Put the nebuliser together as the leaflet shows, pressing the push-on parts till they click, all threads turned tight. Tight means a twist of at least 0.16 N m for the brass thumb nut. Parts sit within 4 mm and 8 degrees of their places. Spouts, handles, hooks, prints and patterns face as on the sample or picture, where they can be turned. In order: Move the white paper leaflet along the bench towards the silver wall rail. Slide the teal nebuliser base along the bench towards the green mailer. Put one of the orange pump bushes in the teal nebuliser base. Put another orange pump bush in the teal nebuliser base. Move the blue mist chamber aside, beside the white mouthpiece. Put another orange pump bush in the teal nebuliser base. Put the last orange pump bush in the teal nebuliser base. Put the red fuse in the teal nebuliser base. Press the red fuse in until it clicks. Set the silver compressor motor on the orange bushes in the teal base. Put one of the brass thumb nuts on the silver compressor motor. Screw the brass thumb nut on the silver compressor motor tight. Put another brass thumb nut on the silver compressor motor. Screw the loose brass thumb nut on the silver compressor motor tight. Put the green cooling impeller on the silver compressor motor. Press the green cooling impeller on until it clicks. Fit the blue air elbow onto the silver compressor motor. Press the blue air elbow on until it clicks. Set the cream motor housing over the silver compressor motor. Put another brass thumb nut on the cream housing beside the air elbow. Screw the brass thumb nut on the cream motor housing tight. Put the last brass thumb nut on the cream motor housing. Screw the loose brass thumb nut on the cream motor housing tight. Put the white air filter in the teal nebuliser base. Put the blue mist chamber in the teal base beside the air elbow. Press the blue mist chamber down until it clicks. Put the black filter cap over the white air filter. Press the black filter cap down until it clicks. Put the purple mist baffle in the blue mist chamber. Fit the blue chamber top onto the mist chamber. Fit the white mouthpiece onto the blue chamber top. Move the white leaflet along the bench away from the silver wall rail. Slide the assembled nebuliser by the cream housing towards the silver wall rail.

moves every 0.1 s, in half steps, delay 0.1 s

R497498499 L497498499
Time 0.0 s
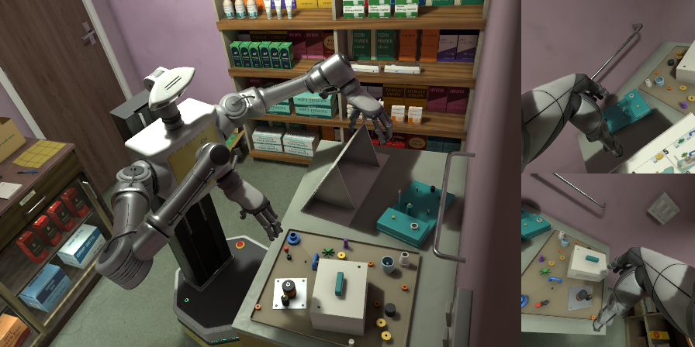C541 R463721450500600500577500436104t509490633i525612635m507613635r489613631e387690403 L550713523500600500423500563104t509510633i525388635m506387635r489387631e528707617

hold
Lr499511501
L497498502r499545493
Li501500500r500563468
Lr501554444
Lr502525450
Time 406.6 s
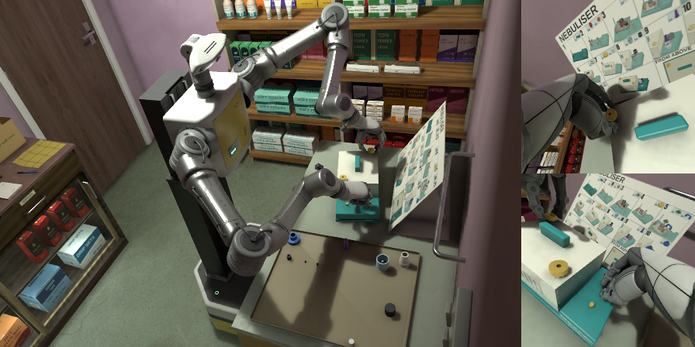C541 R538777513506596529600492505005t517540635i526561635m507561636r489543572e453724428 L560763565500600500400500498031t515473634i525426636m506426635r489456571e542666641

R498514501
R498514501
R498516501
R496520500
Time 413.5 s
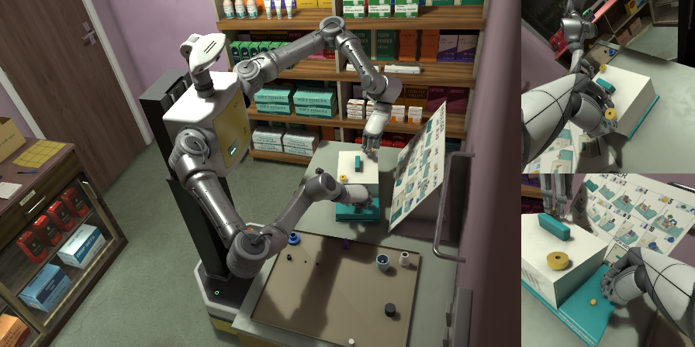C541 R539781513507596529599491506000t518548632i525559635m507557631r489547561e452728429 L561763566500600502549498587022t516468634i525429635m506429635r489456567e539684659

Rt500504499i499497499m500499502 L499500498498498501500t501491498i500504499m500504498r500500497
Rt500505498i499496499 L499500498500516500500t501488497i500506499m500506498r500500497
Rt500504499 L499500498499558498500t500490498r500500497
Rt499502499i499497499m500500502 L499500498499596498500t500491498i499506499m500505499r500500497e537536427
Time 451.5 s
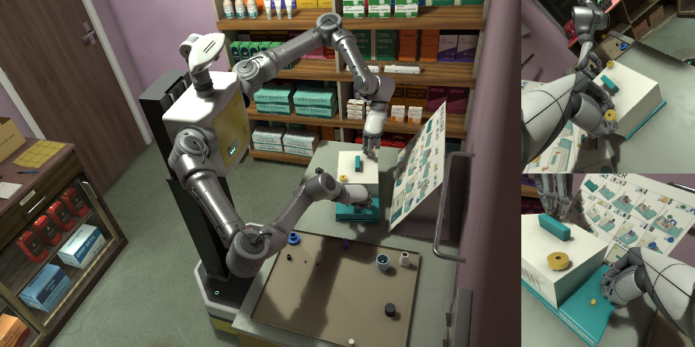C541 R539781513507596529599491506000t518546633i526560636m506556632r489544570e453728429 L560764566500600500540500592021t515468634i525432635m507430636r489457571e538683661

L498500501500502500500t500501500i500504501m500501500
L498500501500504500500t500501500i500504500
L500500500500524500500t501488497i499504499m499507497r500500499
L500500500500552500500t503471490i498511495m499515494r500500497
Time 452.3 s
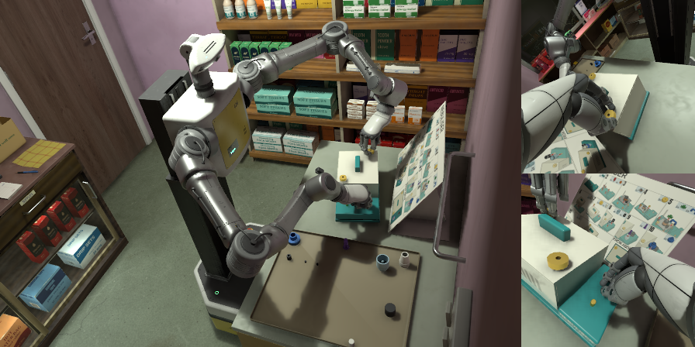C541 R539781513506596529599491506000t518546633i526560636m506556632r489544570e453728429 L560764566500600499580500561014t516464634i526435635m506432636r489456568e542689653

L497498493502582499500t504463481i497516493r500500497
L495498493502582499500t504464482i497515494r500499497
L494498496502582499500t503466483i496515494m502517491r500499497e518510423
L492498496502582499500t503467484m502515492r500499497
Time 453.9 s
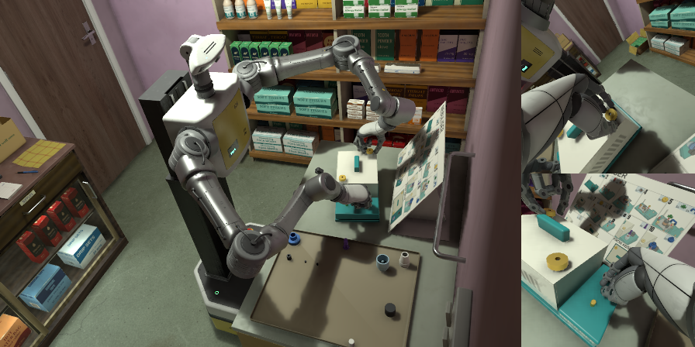C541 R539781513506595529599491506000t518546633i526560636m506556632r489544570e453728429 L560764565500600500587500452029t515471633i526425635m505426635r489456566e549693626

L497500499500486500500i500502500r500500504
L498500501500444500500
L499498503500404500500m501500500r500500501
L500498504500384500500e486490582
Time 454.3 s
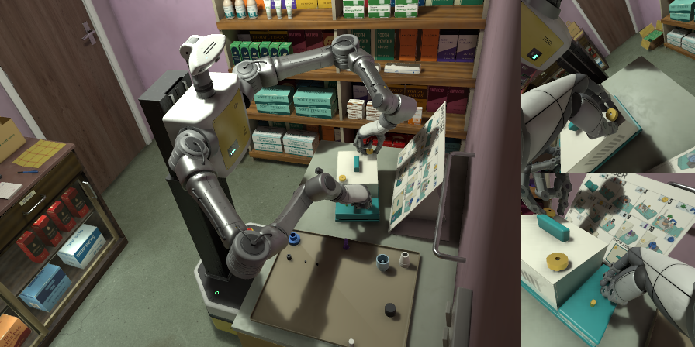C541 R539781513506595529599491506000t518546633i526560636m506556632r489544570e453728429 L560764565501600500594499465030t515472634i526426635m506426635r489457570e549693628

L498498505499396503500t500497500m500502500r500500501
L497498503499438503500t501495500i500504501m500505500
L497500503t501495500i500508501m500505500
Lt501496500i500509500m500505500
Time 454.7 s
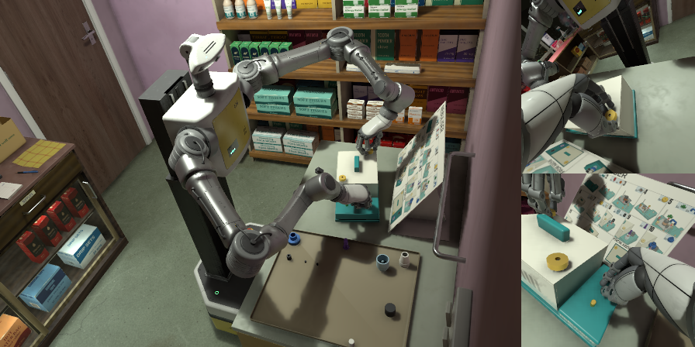C541 R539781513506596529599492506000t518546633i526560636m506556632r489544570e452728429 L559764566500600501595500531024t515469634i525428636m507430635r489457571e546691643

Lt500501500i500505500m500505500
Lt500497499i500502499m500501499
L500500500500512500500t502480494i498510497m500508496r500500498
L500500500500538500500t504467487i497515494m499513493r500500497
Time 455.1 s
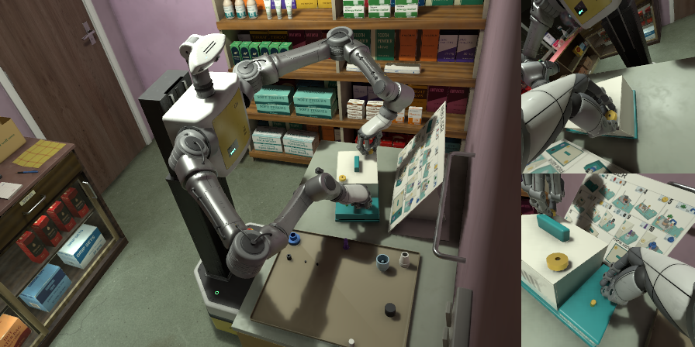C541 R539781513506595529599492506000t518546633i526560636m506556632r489544570e453728429 L559764566500600500595500531019t515469634i526434636m507432635r489457572e546691643

L499500498500564500500t503469488i498515494m499514494r500500497e513510444
L499500496500578500500t503468486i498517493m499515493r500500497
L497498497499580498500t504465484i497519492m500517492r500500497e512504436
L497498499499580498500t504462481i496520491m500518491r500500497
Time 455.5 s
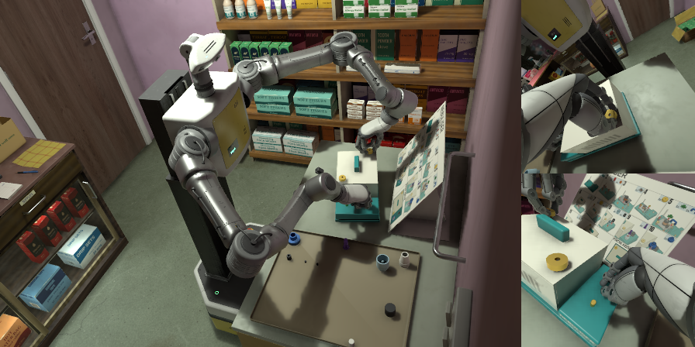C541 R539781513506595529599492506000t518546633i526560636m506556632r489544570e453727429 L560764566500600500600500495014t516465633i526435635m505434634r489456568e548693635

L496498501502572499500t502474490i497514495m501512495r500500499
L496498501502544499500t500494498i499504499m501502499r500500501
Lt500501500i500501500m501498500r500500502
L500500504502502499500
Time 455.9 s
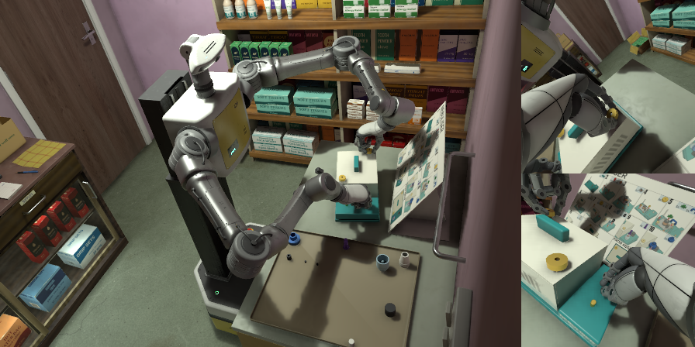C541 R539781513506595529599491506000t518546633i526560636m506556632r489544570e453728429 L559764565500600499587500452015t516466634i527432636m505436634r489456566e549694627

Lt500500499i500501499m500497500
L501500502t500499499m500498500
Lt500502499i499497499m500496500
Lt499504500i499493499m500494500r500500502
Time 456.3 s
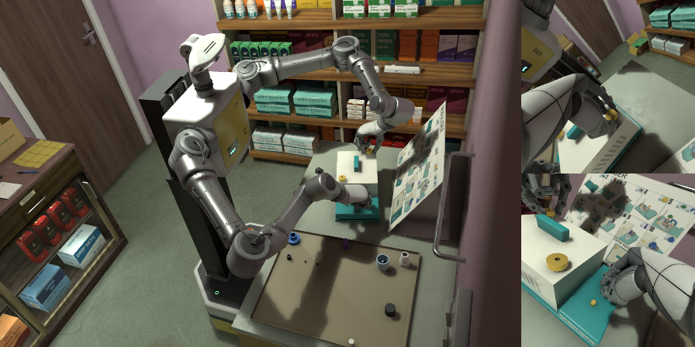C541 R539781513506595529599491506000t518546633i526560636m506556632r489544570e453728429 L559764566500600500587500451020t516468633i527432635m505432634r489456568e549694627

Lt499505501i499493500m501496501r500500503
L500500500500488500500t499503501i499496501
L498500501500454500500t500501501m501499501r500500502e499494520
L498500501500422500500t500499500
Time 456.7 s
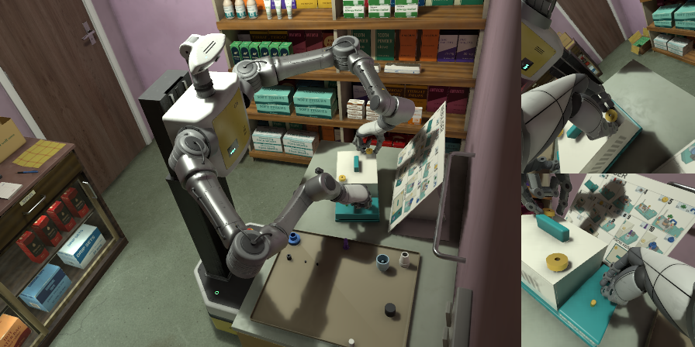C541 R539781513506595529599491506000t518546633i526560636m506556632r489544570e453728429 L559764566500600500590500457031t515473634i526426635m506427635r489456570e549694627

L499498503500404500500i500501500
L497500503498414501500t501497500i500503500m501503500e488494564
L499498503498448501500t501494500i500506500m500505500
Lt501491500m500505500
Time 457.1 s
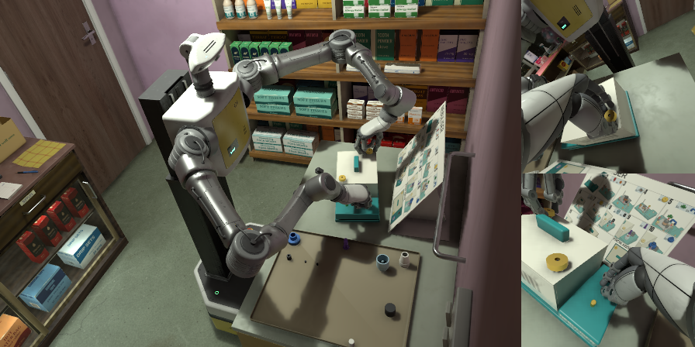C541 R539781513506596529599492506000t518546633i526560636m506556632r489544570e452728429 L559764566500600500599500514027t515471634i526428636m507428635r489457571e547692638

Lt501496500i500506500m500505500
Lt500502500i500506500m500505500
L497500499500502500500t501489496i499506498m500506497r500500499
L500500500500510500500t503471489i498512495m499512494r500500497
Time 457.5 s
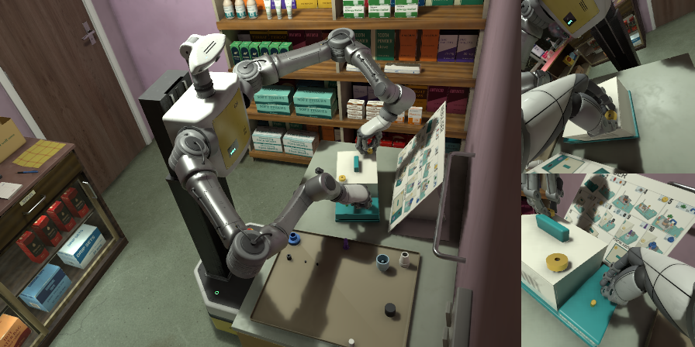C541 R539781513506595529599492506000t518546633i526560636m506556632r489544570e453728429 L559764566500600500599500517020t515469635i526434636m507433636r489457571e547691640

L500500500500532500500t506457480i497517492m499518490
L499498498500552500500t505458480i497518492r500500497
L497498497500562500500t505460480i497519492m499519490r500500497
L497498499500566500500t505461481r500500497e508500448
